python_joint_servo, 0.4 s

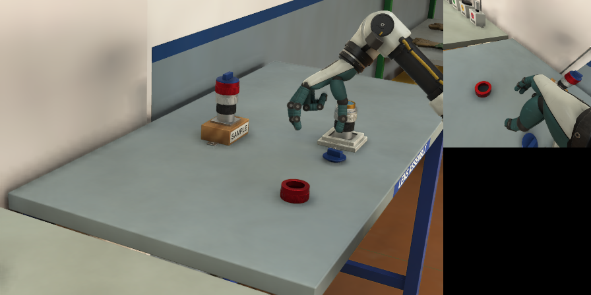R joints 26 13 104 40 -96 -5, 521 -198 113, -12 26 -96, 91 41 0, 68, tips 15 5 124, 24 88 125, 6 89 125, -10 40 66, -21 39 60. Torso joints 386. Base. Camera 53 1069 575, 44 -82 -36, -87 -49 4
arm.servo_j([0.457, 0.230, 1.820, 0.703, -1.674, -0.080])
arm.gripper.move(0.068)
arm.move_thumb(0.015, 0.005, 0.124)
arm.move_index(0.024, 0.088, 0.125)
arm.move_middle(0.006, 0.089, 0.125)
arm.move_ring(-0.010, 0.040, 0.066)
arm.move_little(-0.021, 0.039, 0.060)
torso.move(0.386)
base.move(0.000, 0.000, 0.000)

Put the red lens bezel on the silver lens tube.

arm.servo_j([0.545, -0.008, 1.690, 0.605, -1.859, -0.712])
arm.move_thumb(0.015, 0.004, 0.124)
arm.move_middle(0.006, 0.088, 0.125)
arm.move_ring(-0.010, 0.040, 0.067)
arm.move_little(-0.021, 0.039, 0.059)
